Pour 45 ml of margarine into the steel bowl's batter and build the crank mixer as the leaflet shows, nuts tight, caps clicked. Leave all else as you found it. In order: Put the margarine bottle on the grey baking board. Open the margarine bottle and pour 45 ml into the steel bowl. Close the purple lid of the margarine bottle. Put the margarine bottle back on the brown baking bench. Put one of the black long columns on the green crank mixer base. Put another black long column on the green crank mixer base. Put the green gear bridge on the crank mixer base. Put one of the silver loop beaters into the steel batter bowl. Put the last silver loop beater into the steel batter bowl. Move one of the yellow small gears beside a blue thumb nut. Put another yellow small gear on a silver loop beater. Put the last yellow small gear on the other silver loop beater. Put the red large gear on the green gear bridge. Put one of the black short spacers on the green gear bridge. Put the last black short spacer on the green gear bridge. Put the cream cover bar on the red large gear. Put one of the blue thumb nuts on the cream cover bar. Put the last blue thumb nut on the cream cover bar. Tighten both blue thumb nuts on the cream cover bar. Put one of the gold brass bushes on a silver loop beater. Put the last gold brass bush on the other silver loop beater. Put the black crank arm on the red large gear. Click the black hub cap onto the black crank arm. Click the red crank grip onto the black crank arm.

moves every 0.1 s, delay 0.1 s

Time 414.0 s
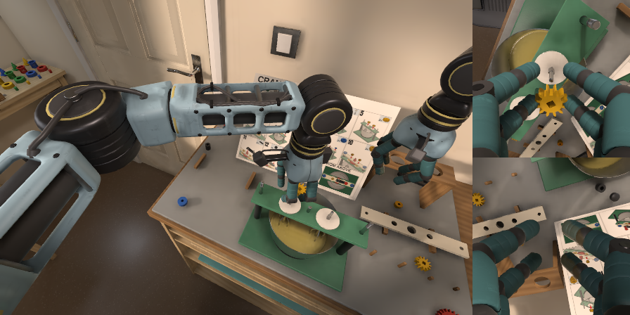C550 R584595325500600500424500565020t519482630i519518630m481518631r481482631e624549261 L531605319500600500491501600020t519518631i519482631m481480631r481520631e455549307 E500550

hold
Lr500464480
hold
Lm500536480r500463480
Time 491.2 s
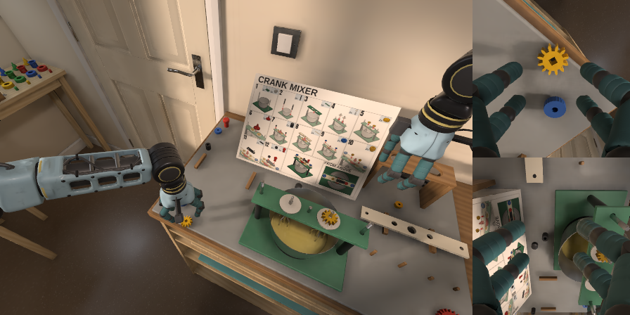C550 R584595324500600500458500409047t518469631i519531631m481531631r481469631e625550260 L464649328500600500403500476052t519534631i519466631m481466631r481534631e401570292 E500550

hold
hold
hold
hold
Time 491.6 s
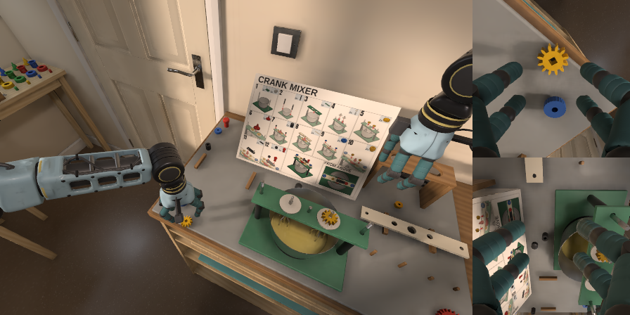C550 R584595324500600500458500409047t518469631i519531631m481531631r481469631e625550260 L464649328500600499403500476052t519534631i519466631m481466631r481534631e401570292 E500550

hold
hold
hold
hold
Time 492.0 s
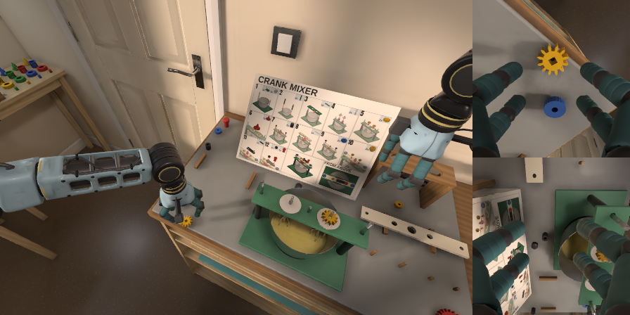C550 R584595325500600500458500409047t518469631i519531631m481531631r481469631e625550260 L464649328500600499403500476052t519534631i519466631m481466631r481534631e401570292 E500550

hold
hold
hold
hold
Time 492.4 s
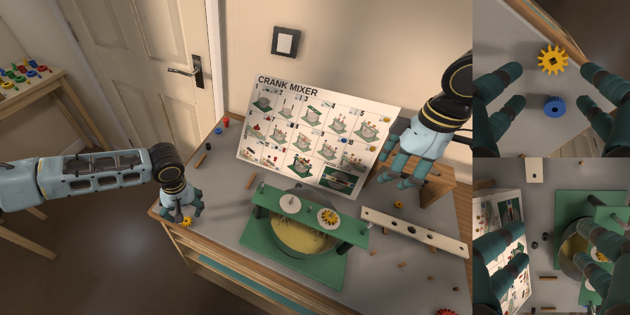C550 R584595324500600500458500409047t518469631i519531631m481531631r481469631e625550260 L464649328500600499403500476052t519534631i519466631m481466631r481534631e401570292 E500550

hold
hold
hold
hold
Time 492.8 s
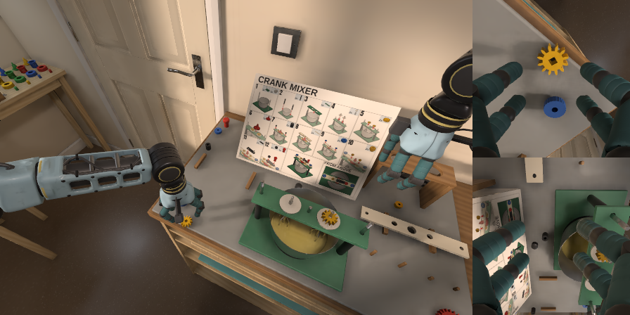C550 R584595324500600500458500409047t518469631i519531631m481531631r481469631e625550260 L464649328500600499403500476052t519534631i519466631m481466631r481534631e401570292 E500550

hold
hold
hold
hold
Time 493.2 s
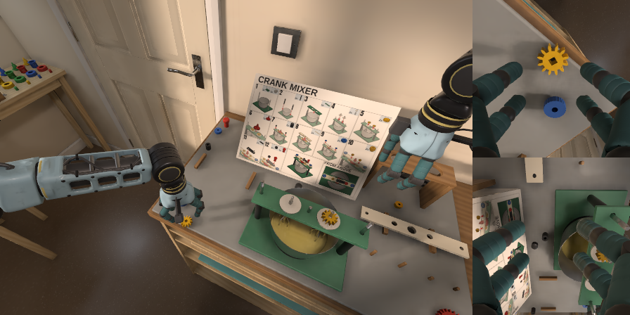C550 R584595324500600500458500409047t518469631i519531631m481531631r481469631e625550260 L464649328500600499403500476052t519534631i519466631m481466631r481534631e401570292 E500550

hold
hold
L498509499
L498517499501499500500
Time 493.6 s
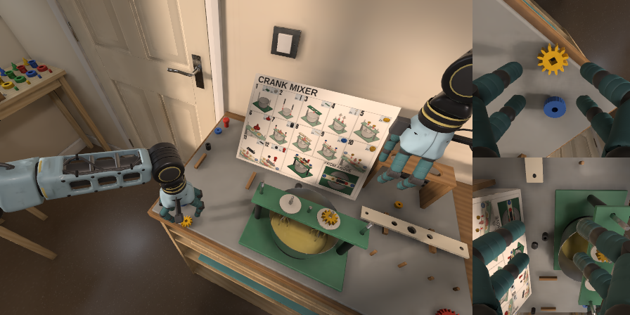C550 R584595324500600500458500409047t518469631i519531631m481531631r481469631e625550260 L464650328500600499403500476052t519534631i519466631m481466631r481534631e401570292 E500550

L498521499
L499519500
L499512499
hold
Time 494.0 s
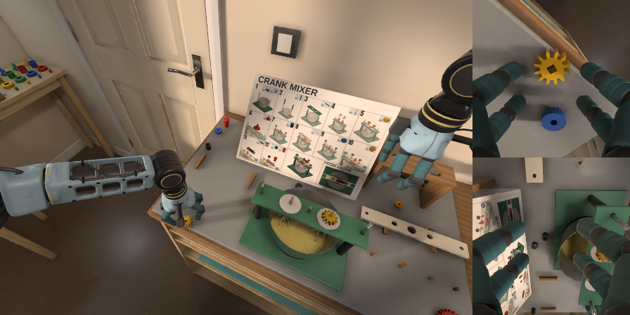C550 R584595325500600500458500409047t518469631i519531631m481531631r481469631e625550260 L463656328500600500403500475052t519534631i519466631m481466631r481534631e402573292 E500550

L499501499
hold
hold
Li500499500
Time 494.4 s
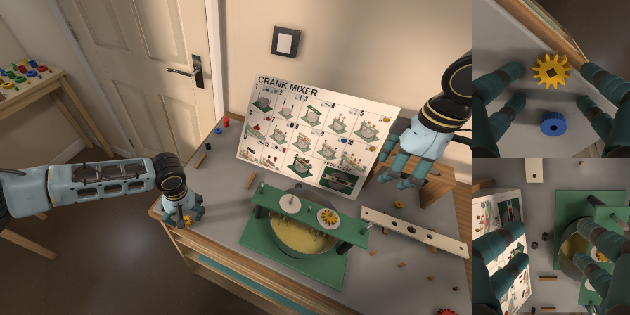C550 R584595325500600500458500409047t518469631i519531631m481531631r481469631e625550260 L463657329500600500403500475052t519534631i519466631m481466631r481534631e402573292 E500550

hold
hold
hold
hold
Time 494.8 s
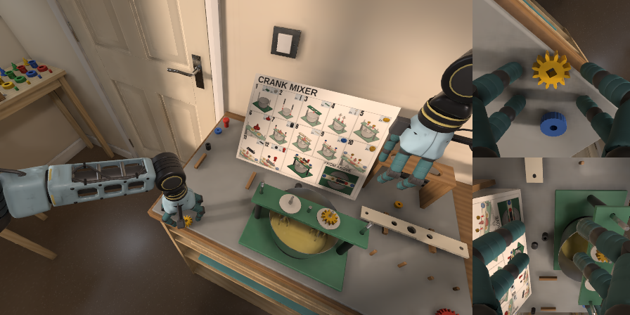C550 R584595325500600500458500409047t518469631i519531631m481531631r481469631e625550260 L463657329500600500403500475052t519534631i519466631m481466631r481534631e402573292 E500550

hold
hold
hold
Lr500501500
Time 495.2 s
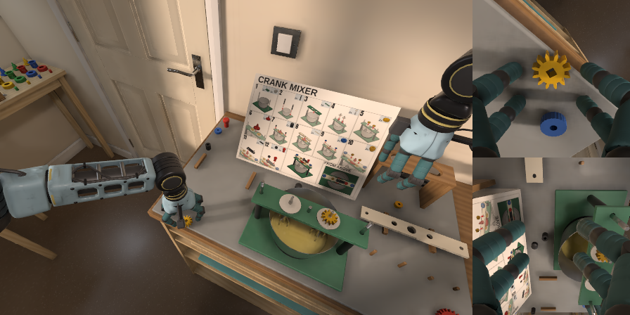C550 R584595325500600500458500409047t518469631i519531631m481531631r481469631e625550260 L463657329500600500403500475052t519534631i519466631m481466631r481534631e402573292 E500550

hold
hold
hold
hold
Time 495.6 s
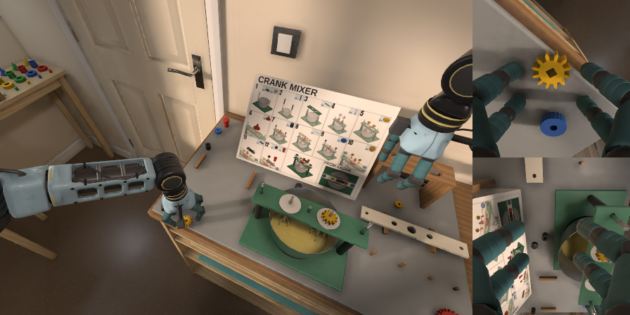C550 R584595325500600500458500409047t518469631i519531631m481531631r481469631e625550260 L463657329500600500403500475052t519534631i519466631m481466631r481534631e402573292 E500550

Li500498501
hold
Lr500501501
Lr500501500
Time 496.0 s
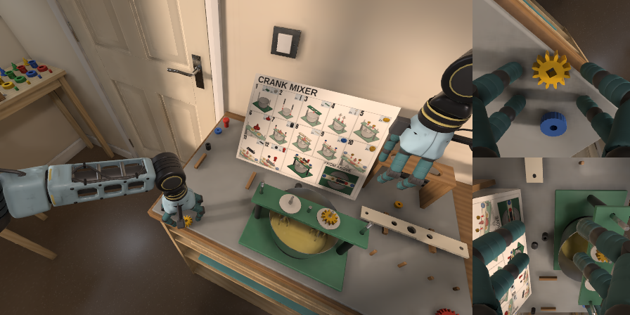C550 R584595325500600500458500409047t518469631i519531631m481531631r481469631e625550260 L463657329500600500403500475052t519534631i519466631m481466631r481535631e402573292 E500550

hold
hold
Lr500499500
Lr500499500
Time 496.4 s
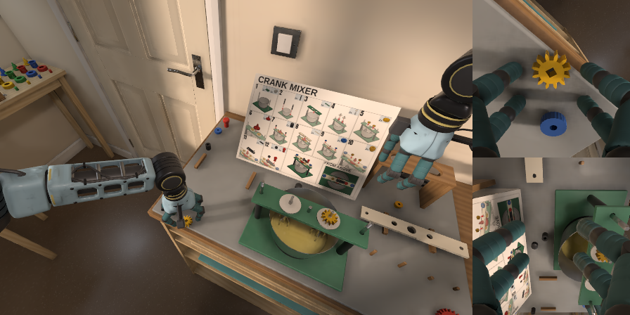C550 R584595325500600500458500409047t518469631i519531631m481531631r481469631e625550260 L463657329500600500403500475052t519534631i519466631m481466631r481535631e402573292 E500550

Li500498500
hold
hold
hold
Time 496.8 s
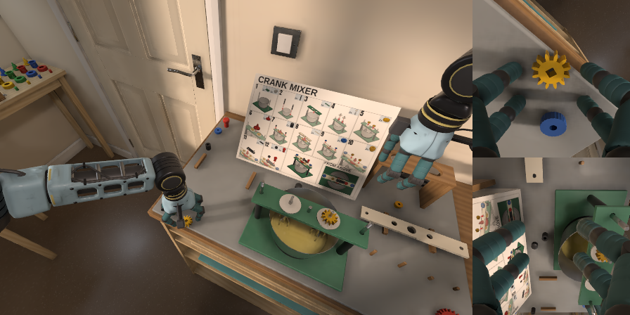C550 R584595325500600500458500409047t518469631i519531631m481531631r481469631e625550260 L463657329500600500403500475053t519534631i519465631m481466631r481535631e402573292 E500550

hold
hold
Lt500494500i500505500m500506500r500494500
Lt500488500i500512500m500512500r500488500
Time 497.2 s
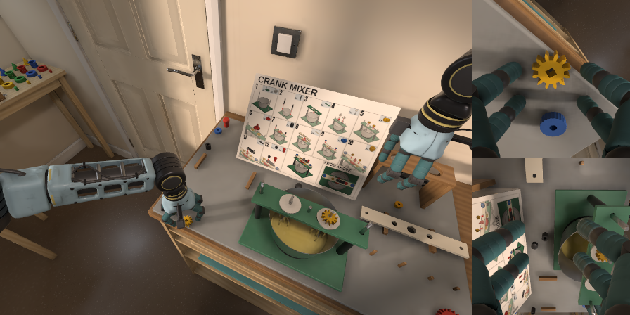C550 R584595325500600500458500409047t518469631i519531631m481531631r481469631e625550260 L463657329500600500403500475052t519534631i519465631m481466631r481535631e402573292 E500550

Lt500488500m500512500r500488500
Li500512500m500511500r500488500
Lt500494500i500507500m500505500r500495500
Lt500499500m500504500r500495500
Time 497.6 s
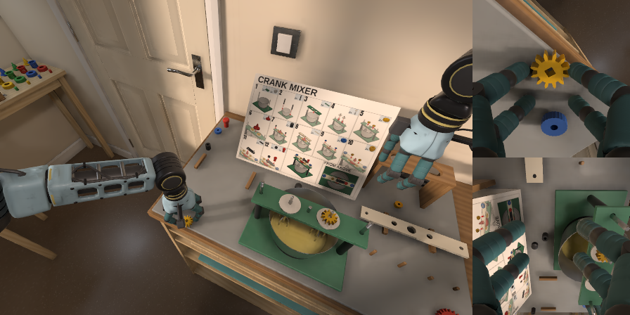C550 R584595325500600500458500409047t518469631i519531631m481531631r481469631e625550260 L463656329500600500403500475031t519522632i519475631m481479631r481522631e402573292 E500550

Li500506500
Lr500497500
hold
Lt500495499i500506499m500504499r500496499
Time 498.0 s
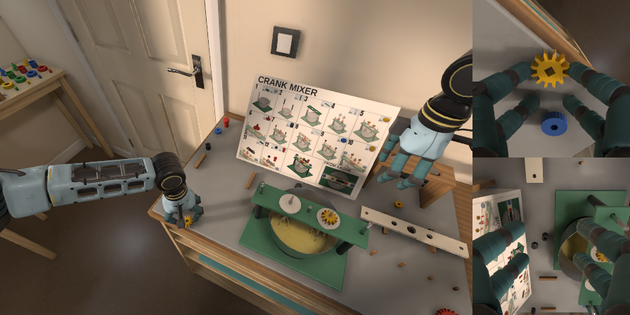C550 R584595325500600500458500409047t518469631i519531631m481531631r481469631e625550260 L463656329500600500403501475031t519523632i519475632m481481631r481519631e402573292 E500550

Lt500488496i500516495m500514495r500486495
Lt500482493i500525490m500522490r500478490
L499499499t500481493i500527489m500521490r500479490
L501487500i500525490m500513493r500487493
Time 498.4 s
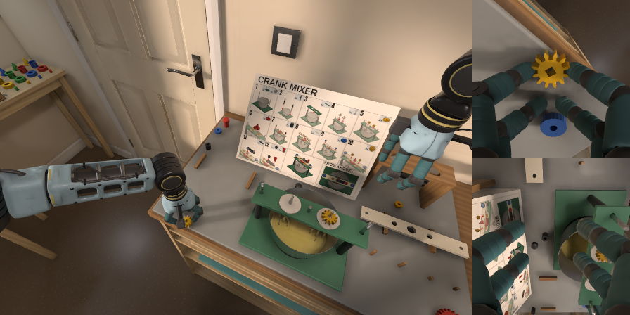C550 R584595325500600500458500409047t518469631i519531631m481531631r481469631e625550260 L463657328500600500403500475025t519520631i519478631m481494626r481506626e402573292 E500550

L504473500t500483494i500524490m500510495r500490495e498487503
L511458499t500487495i500520492m500506497r500494497e499481506
L516450498500501500500i500519493m500505498r500495498
L520445499t500488496
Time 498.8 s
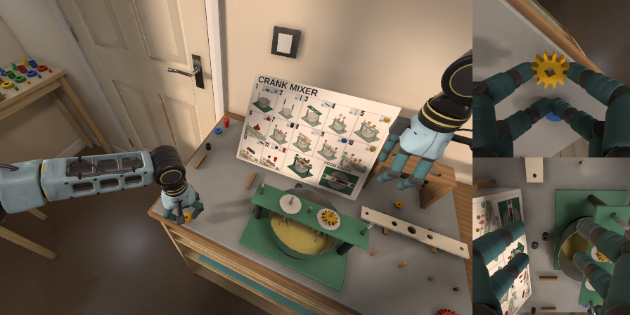C550 R584595324500600500458500409047t518469631i519531631m481531631r481469631e625550260 L465646328500600501403500475025t519519631i519478631m481494626r481506626e401568293 E500550

L521444499499502500500t500487496i500520493m500506497r500494497
L522444499
L522444499
L522443499500501500500e516476513
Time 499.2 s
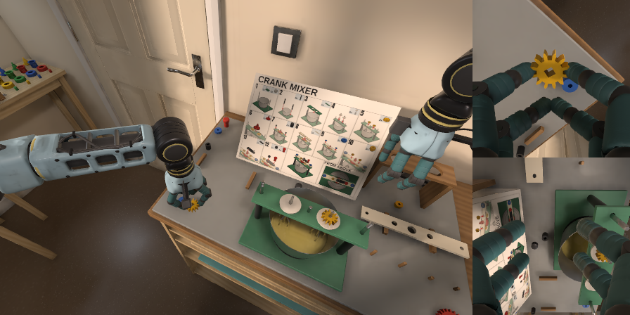C550 R584595325500600500458500409047t518469631i519531631m481531631r481469631e625550260 L474624329500600500403500477025t519519631i519478631m481494626r481506626e405561297 E500550

L523444499500502500500t500488496i500519494m500505498r500495498
L526446499i500518494
L530451499500502500500t500489496m500504498r500496498
L540464499500503500500i500518494
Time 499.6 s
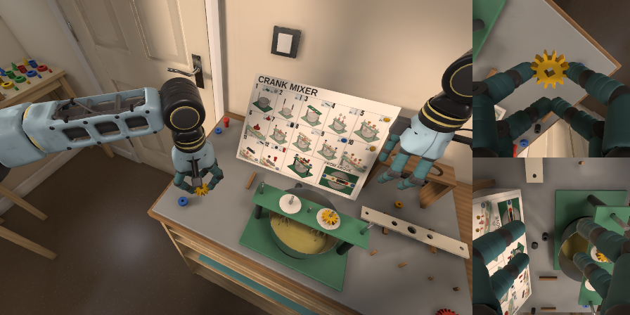C550 R584595324500600500458500409047t518469631i519531631m481531631r481469631e625550260 L482606328500600500402500479026t519519631i519478631m481494627r481506627e412553301 E500550

L550479499500505500500t499490497i500517495m500503499r500497499
L557492500500506500500i500517494m500504498r500496498
L559498499500506500500t500489496i500518494e557497513
L559503499500505499500e558497509
